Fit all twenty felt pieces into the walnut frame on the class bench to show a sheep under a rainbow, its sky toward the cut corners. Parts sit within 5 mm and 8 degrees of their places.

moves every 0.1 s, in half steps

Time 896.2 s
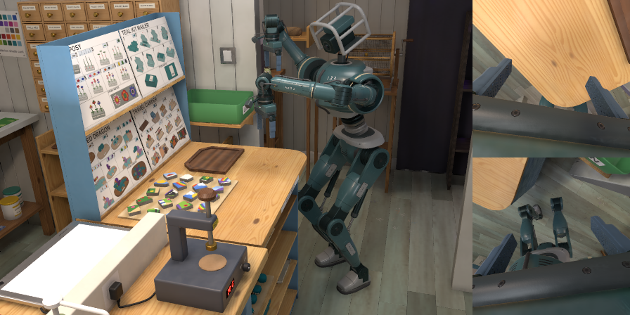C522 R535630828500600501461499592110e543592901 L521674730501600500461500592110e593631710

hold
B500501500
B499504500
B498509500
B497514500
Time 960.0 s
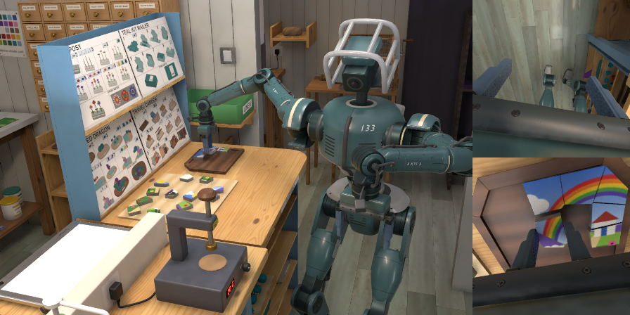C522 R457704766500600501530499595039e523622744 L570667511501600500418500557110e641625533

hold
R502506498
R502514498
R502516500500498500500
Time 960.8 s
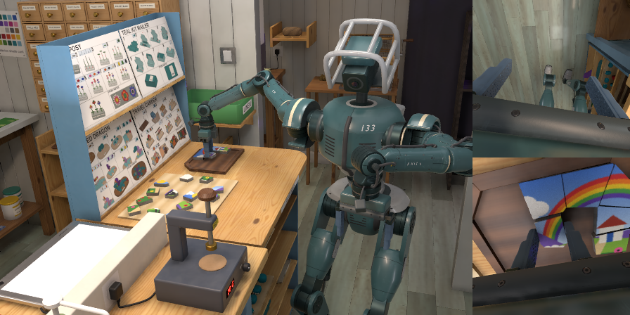C522 R458710766500600501530499595039e522625744 L570667511501600500418500557110e641625533

R498512500
R498508500
R500506500500500500513
R500504500
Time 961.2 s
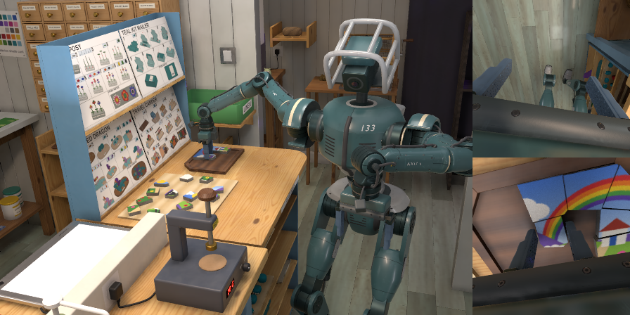C522 R457712766500600501530499595048e522626744 L570667511501600500418500557110e641625533

hold
hold
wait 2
R500486502
R500472498
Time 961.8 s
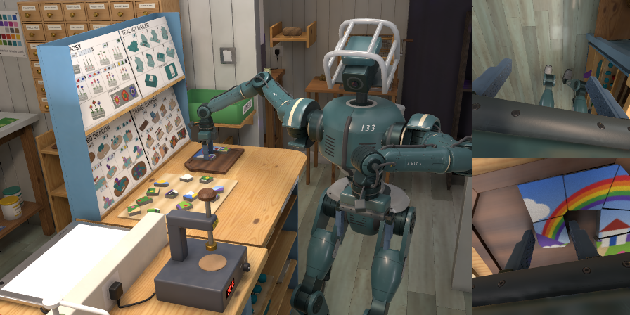C522 R457711766500600501530499595052e522625744 L570667511501600500418500557110e641625533

R501460486500494500500
R504458468500488500504
R505468440500478500500
R507480409500468500500
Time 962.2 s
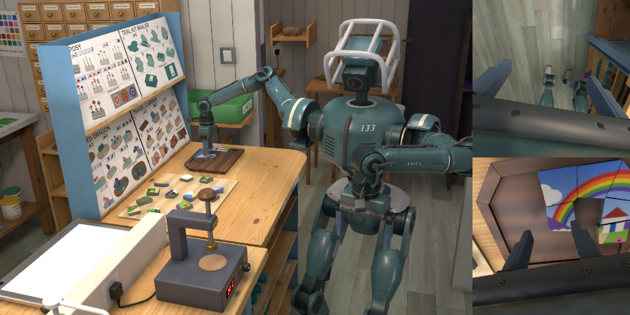C522 R458703759500600501521499598056e525620744 L570667511501600500418500557110e641625533

R508486389500458500500
R509490377500454500500
R509492373500454498500
R509494371498454498500
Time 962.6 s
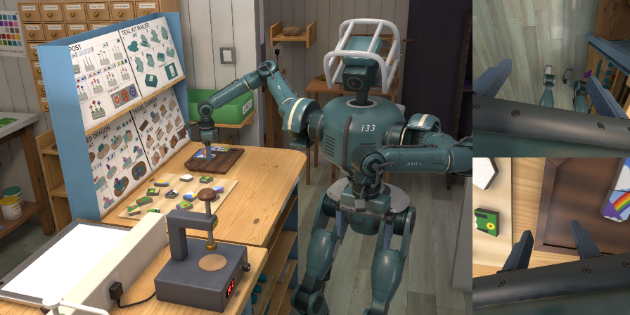C522 R459700733500600502488498599056e526614742 L570667511501600500418500557110e641625533

R509498371498452500500
R509500373500454500500
R511502373500454500500
R511504371498452500500
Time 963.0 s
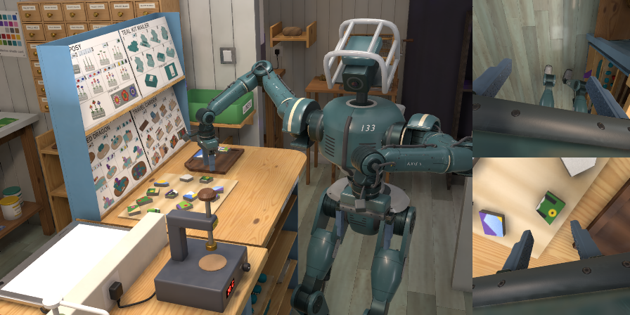C522 R461700705499600502454498589056e519613739 L570667511501600500418500557110e641625533

R509506371498452498500
R509508375500454498500
R508512385500458500500
R507514399498464500500
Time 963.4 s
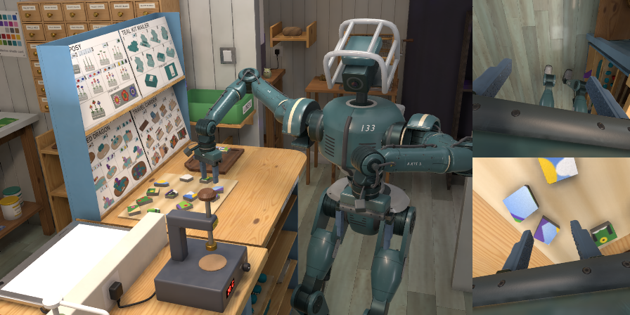C522 R463702678500600502426498568056e504620733 L570667511501600500418500557110e641625533

R506516430498474500500
R504518456498484500500
R501512480
R500504494500498500500
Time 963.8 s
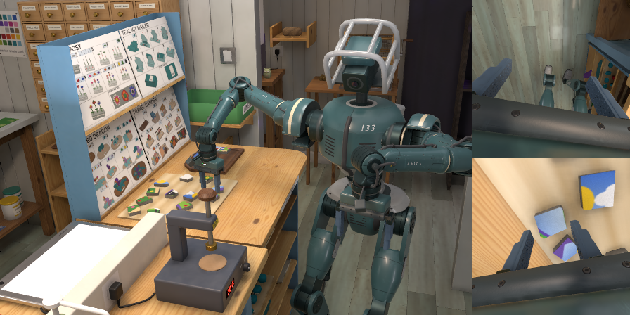C522 R464706667500600501418499557056e496625728 L570667511501600500418500557110e641625533

hold
hold
R500512500
R500522500
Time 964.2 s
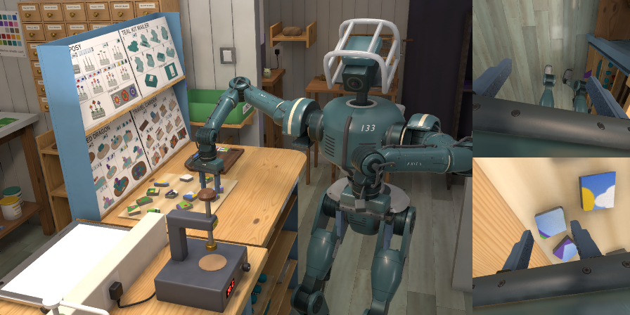C522 R464707667500600501418499557056e496626728 L570667511501600500418500557110e641625533

R502528500
R500526500
R500520502
R500512500
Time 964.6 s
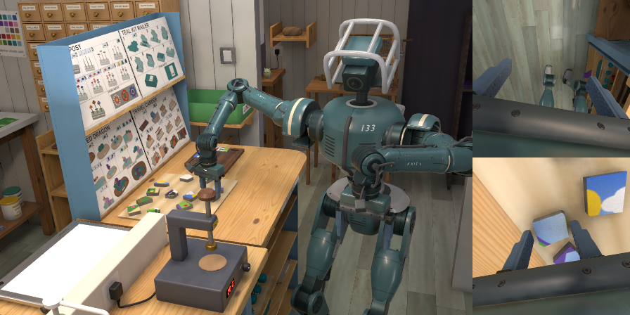C522 R464712667500600501418499557056e495627727 L570667511501600500418500557110e641625533

hold
R500502500
R500500500500500500485
hold
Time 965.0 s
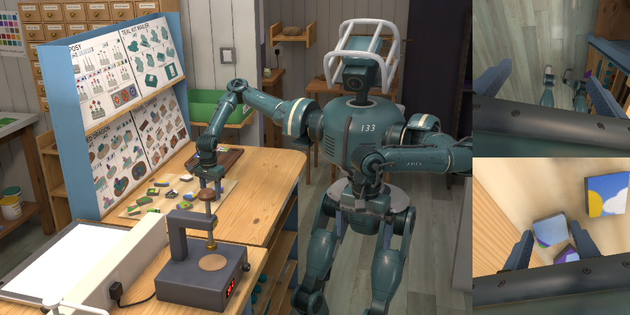C522 R464713667500600501418499557051e494627727 L570667511501600500418500557110e641625533

R500500500
hold
hold
hold
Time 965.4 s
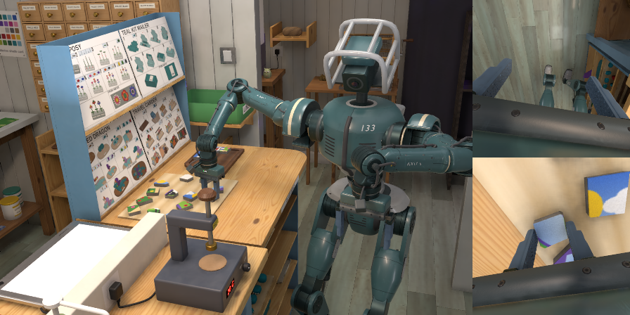C522 R464713667500600501418499557043e494627727 L570667511501600500418500557110e641625533

hold
R500488500500500500497
R500474502500502500500
R501458512500508500500
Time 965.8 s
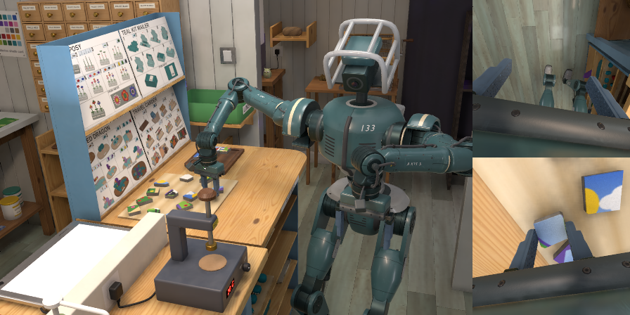C522 R464709667500600501418499558042e495626728 L570667511501600500418500557110e641625533

R499448526500520500500
R499460548500538500500
R498480568500554500500
R497490586500568498500
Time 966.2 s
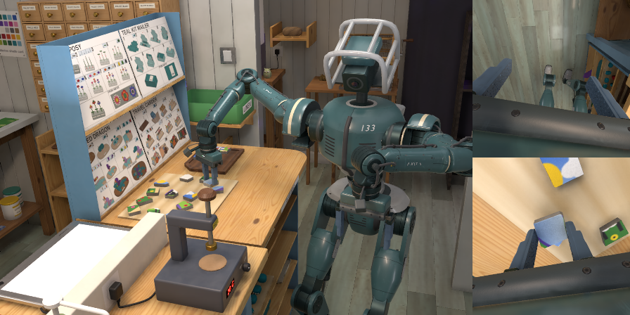C522 R463702679500600501441499581042e504619732 L570667511501600500418500557110e641625533

R497492594500576498500
R497492598500578500500
R497492598502578500500e553476517
R495494598502578500500
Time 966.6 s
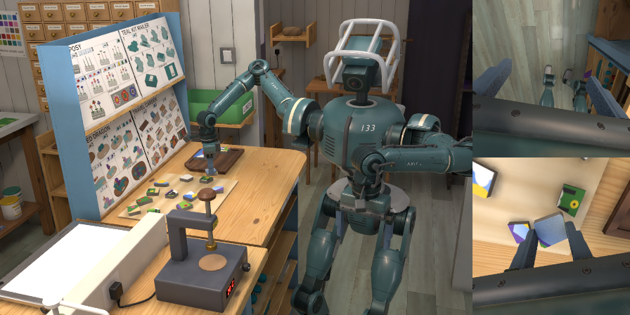C522 R463700701501600501497499600042e517611737 L570667511500600500418500557110e641625533

R495498600502578500500
R497498600502580500500
R497498596500578500500
R497500598500578500500
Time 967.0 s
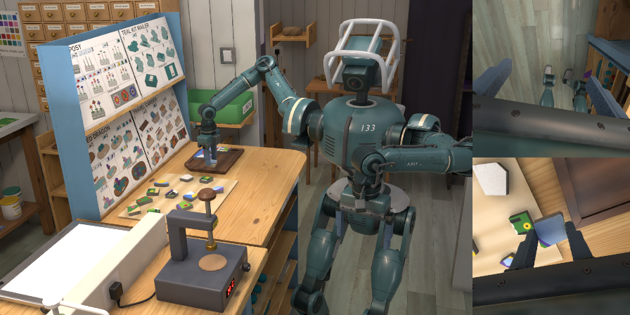C522 R463699720501600501548499588042e524608738 L570667511501600500418500557110e641625533

R495502600502578500500
R495504600502578500500
R495504596502578500500
R497506598502578502500
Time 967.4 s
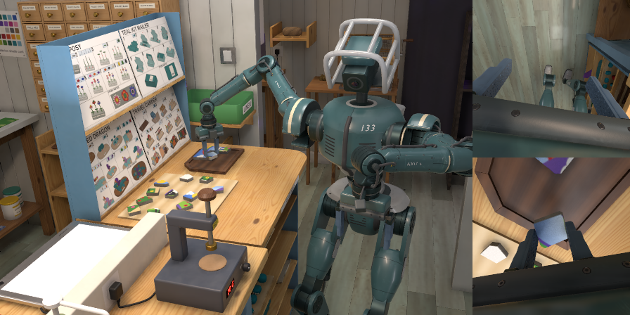C522 R462700744501600501592499539042e526608739 L570667511500600500418500557110e641625533

R497508598502578502500
R495508598500578500500
R495510598500576500500
R497512590502570502500
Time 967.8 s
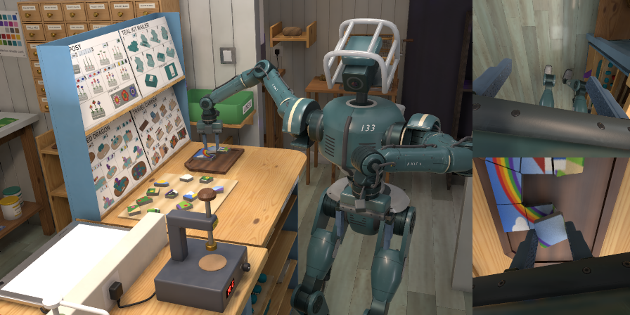C522 R461702766501600501598500481042e523612740 L570667511501600500418500557110e641625533

R498512576502562502500
R497514554502544500500
R498516534500526500500
R499510516500512500500
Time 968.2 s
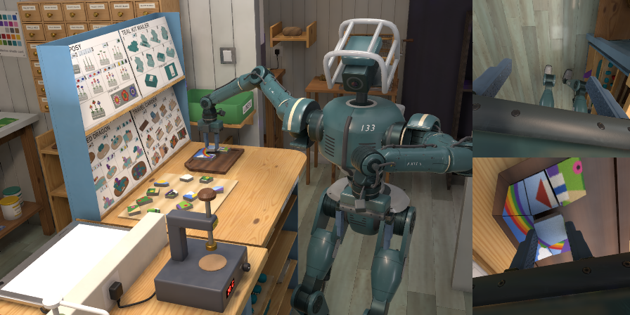C522 R461705777500600501588500453042e519618741 L570667511501600500418500557110e641625533

hold
hold
hold
R500504502
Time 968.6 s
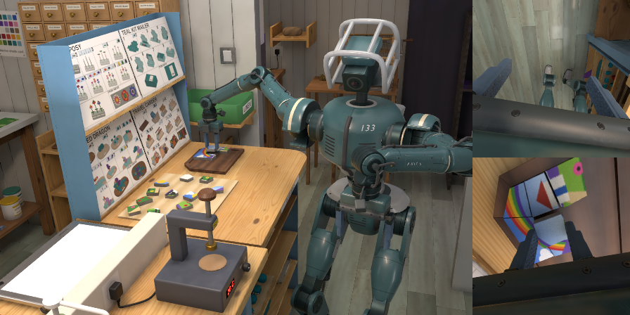C522 R461705777500600501588500453042e519619741 L570667511501600500418500557110e641625533

R500510502502498502500
R500512500
R500512500
R500514500
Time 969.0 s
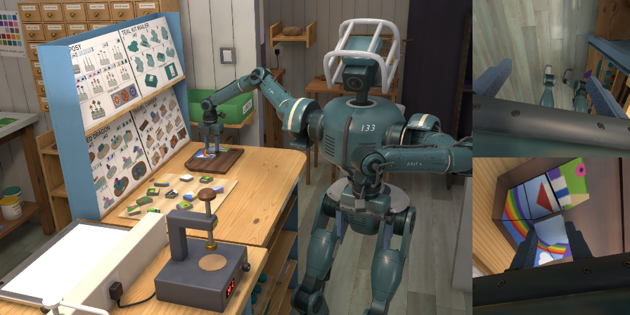C522 R461707777499600502589501454042e519620741 L570667511501600500418500557110e641625533

R500514500
R500512500
R500508500
R498506500
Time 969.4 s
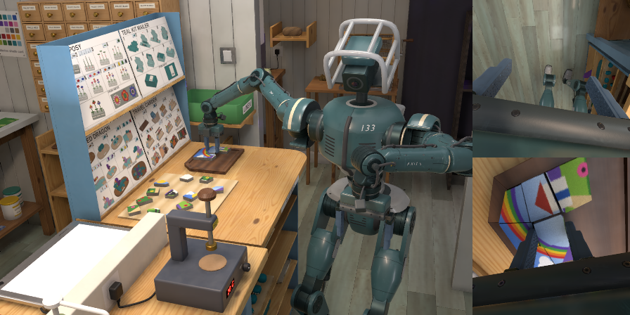C522 R461710777500600502589501454042e518621742 L570667511501600500418500557110e641625533

R498504500500500500510
R500502500
hold
hold
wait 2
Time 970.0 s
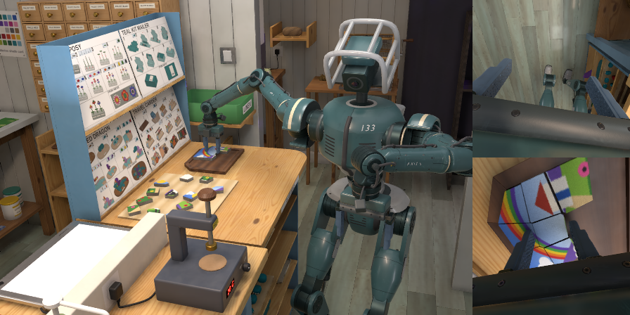C522 R461710777500600502589501454052e518621742 L570667511501600500418500557110e641625533

R500486500
R498472498500498500500
R493464490500492500500
R485466477500484500495
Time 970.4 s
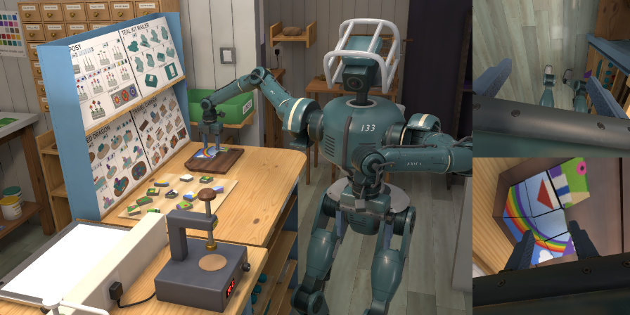C522 R460705776499600502590501456052e519619741 L570667511501600500418500557110e641625533

R470474456500468500500
R456482434500452500500
R445488417500442498500
R439490409500436500500
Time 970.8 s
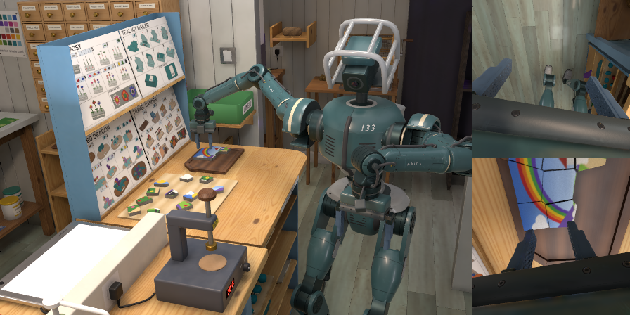C522 R451701763500600502599501488047e516616739 L570667511501600500418500557110e641625533

R437494407500432500500
R437496405500432500500
R435498405500432500500
R435498405500432500500
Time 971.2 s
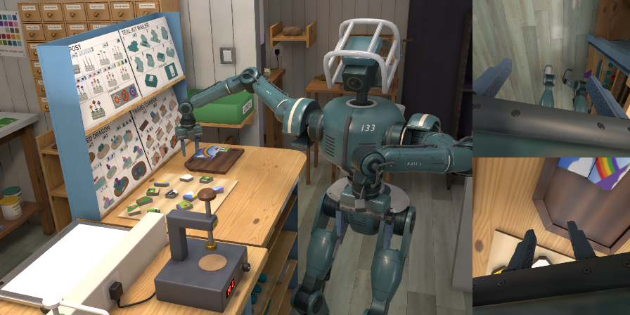C522 R437700742499600502592500538047e507619735 L570667511501600500418500557110e641625533

R435502405500434500500
R437504407500434500500
R437506407500434500500
R437510407500434500500
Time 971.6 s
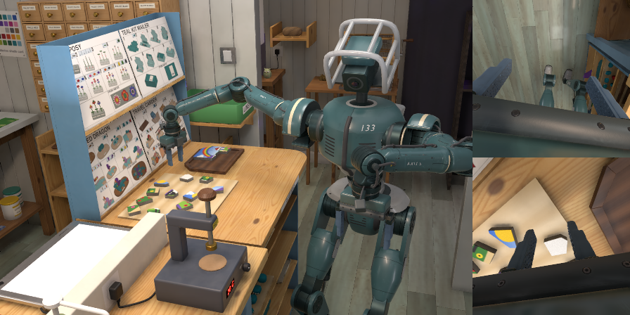C522 R423700722499600502562499578047e495627728 L570667511501600500418500557110e641625533

R441512413500438500500
R448514425498446500500
R463518448498462500500
R478520467500476502500
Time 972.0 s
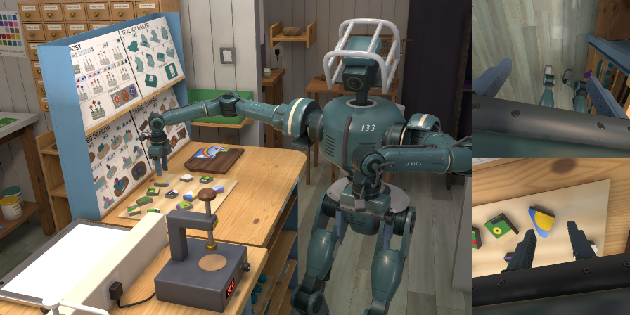C522 R412704706500600501527499596047e485639718 L570667511501600500418500557110e641625533

R489512485
hold
R500498500500500500500
hold
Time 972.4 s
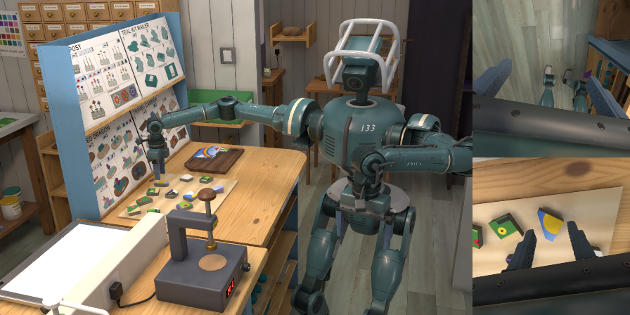C522 R410705704499600501522499598047e484641717 L570667511501600500418500557110e641625533

hold
R500512502
R502524504
R502532502
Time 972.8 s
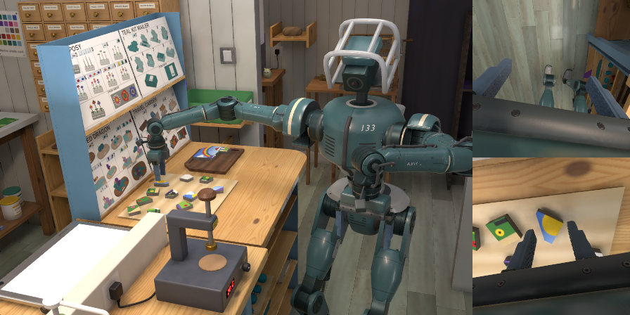C522 R411707704499600501522499598047e484641717 L570667511501600500418500557110e641625533

R500530500
R500524500
R500514500
R500506500
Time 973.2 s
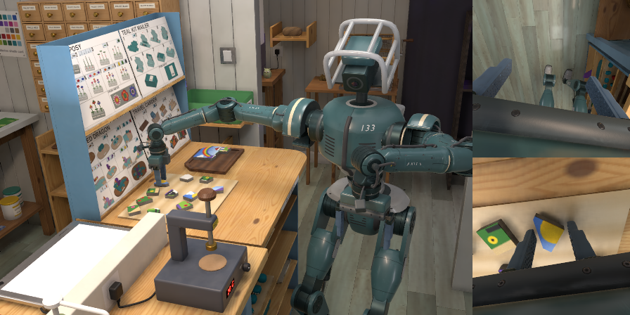C522 R411712704499600501522499598047e483643716 L570667511501600500418500557110e641625533

hold
hold
R500500500500502500485
hold
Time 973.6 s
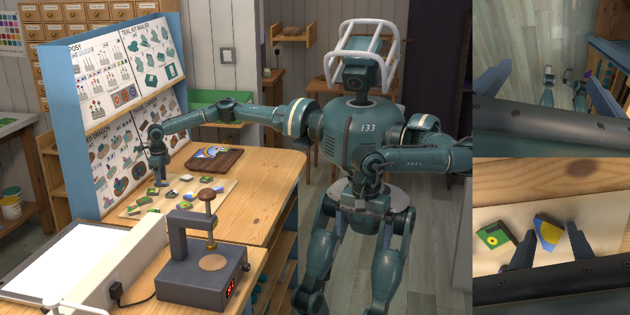C522 R411713704499600501523499597041e483643716 L570667511501600500418500557110e641625533

hold
hold
hold
hold
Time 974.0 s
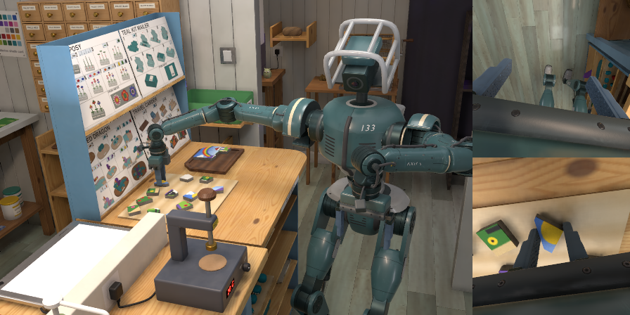C522 R411713704499600501523499597035e483643716 L570667511501600500418500557110e641625533

R500488500500500500496
R500474504
R507452512500506500500
R517438525500514500500
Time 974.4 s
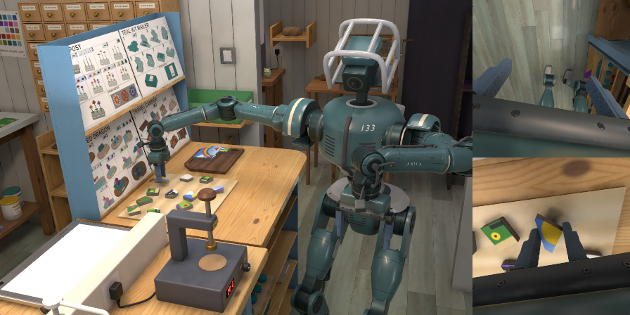C522 R411707705499600501525499597033e484640718 L570667511501600500418500557110e641625533

R533448550500526500500
R548472572500540498500
R559486589500550498500
R565494597498554500500
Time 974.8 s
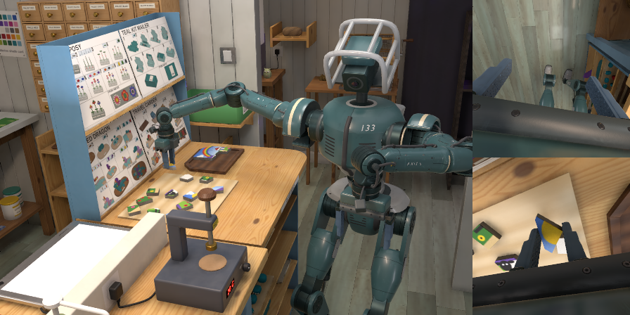C522 R421699720500600502550499587033e493628726 L570667511501600500418500557110e641625533

R568498601498556500500
R565504599500556500500
R561510591500552500500
R554516579500544500500
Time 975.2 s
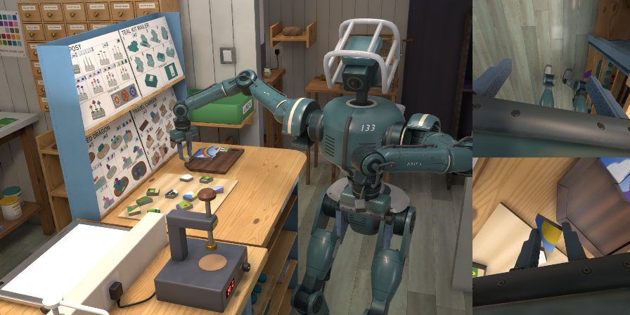C522 R435700741499600501581500559033e506620734 L570667511501600500418500557110e641625533

R539522558500532498500
R522524535500520498500
R509516516
hold
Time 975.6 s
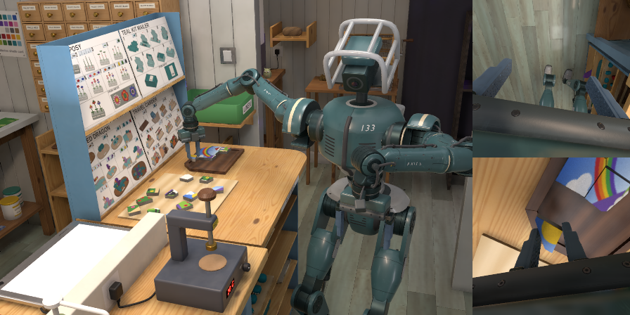C522 R441704750500600501590500544033e509620736 L570667511501600500418500557110e641625533

R502500500
hold
hold
R502506502
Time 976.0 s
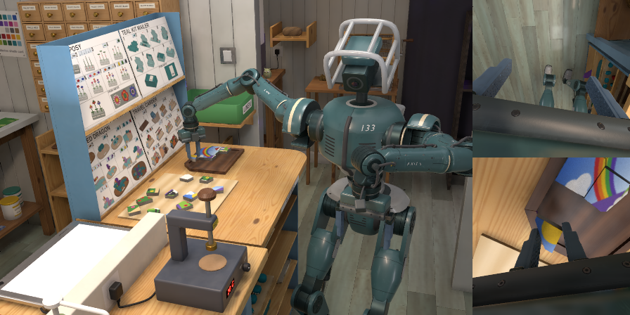C522 R442704750500600501590500544033e509620736 L570667511501600500418500557110e641625533

R504512502
R502516500
R500516500
R500518500
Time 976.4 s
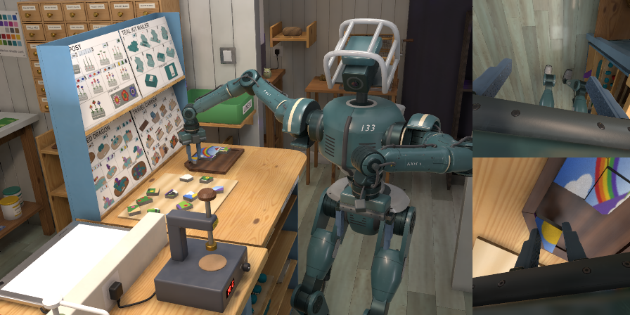C522 R442708750500600501590500544033e509621736 L570667511501600500418500557110e641625533

R500520500
R498516498500502500500
R496510498
R498508500
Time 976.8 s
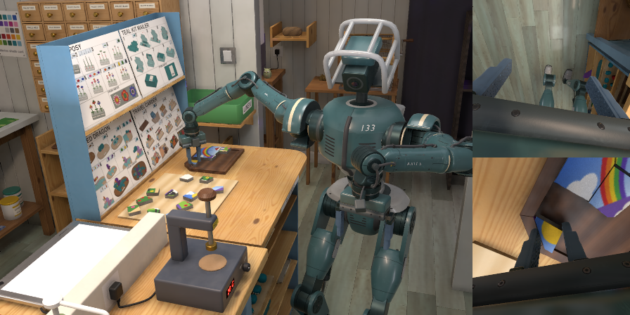C522 R442711750500600501590500544033e507623736 L570667511501600500418500557110e641625533

R500506500500500500511
R500504500
hold
hold
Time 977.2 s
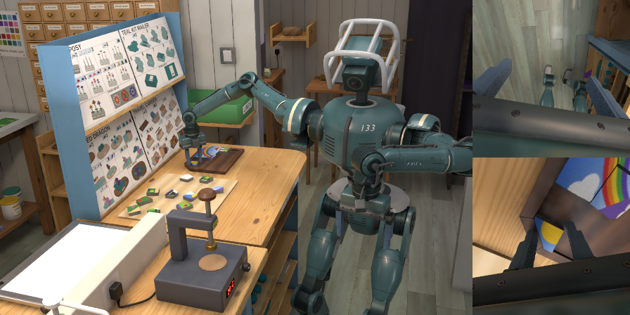C522 R442712750500600501590500544044e507623736 L570667511501600500418500557110e641625533

hold
hold
R500486500
R500472498
R501460488500498500500
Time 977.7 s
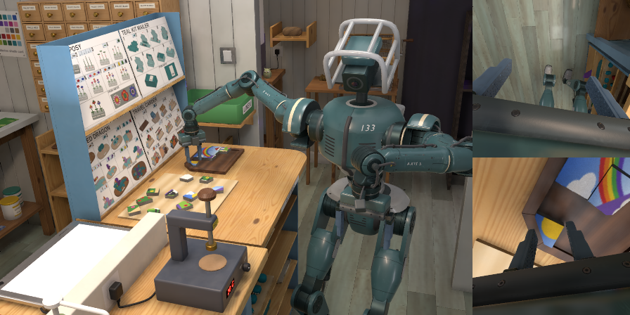C522 R442708749500600501590500544044e508622736 L570667511501600500418500557110e641625533

R500456472500494500513
R503466444500490500500
R504478418500488500500
R502486398500484500500
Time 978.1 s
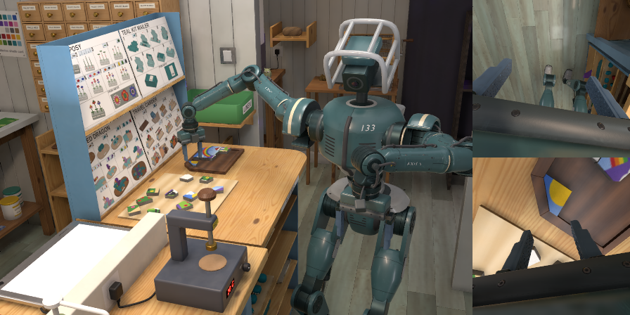C522 R442702738500600501587500549057e510616735 L570667511501600500418500557110e641625533

R504490386500482500500
R506494382500482500500
R504496382500482500500
R504500382500482500500
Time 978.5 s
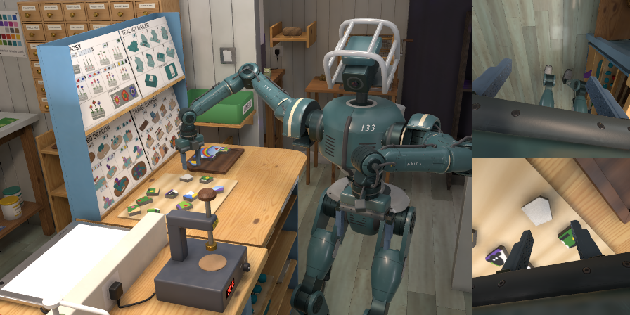C522 R442700710499600502578500562057e507613732 L570667511501600500418500557110e641625533

R504502384498482498500
R504504384498482498500
R504508386500482500500
R504512394500484500500
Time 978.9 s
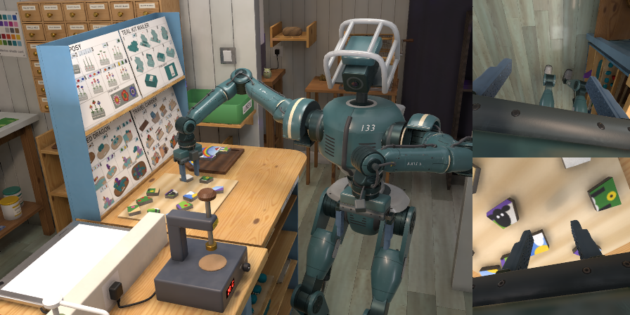C522 R443701687500600502570499571057e499617727 L570667511501600500418500557110e641625533

R503514406498486500500
R502518434498490500500
R502520460500494500500
R501512480
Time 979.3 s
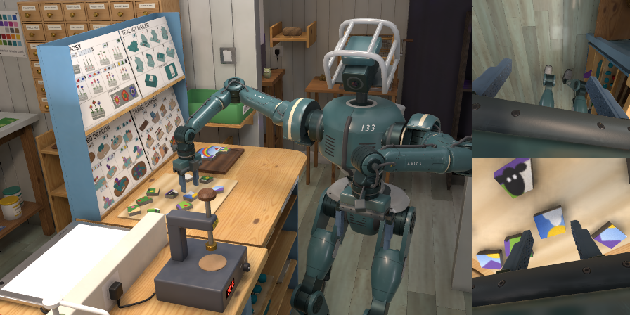C522 R444705671500600502564499577057e491625723 L570667511501600500418500557110e641625533

hold
R500500500
R500500502498498500500
hold
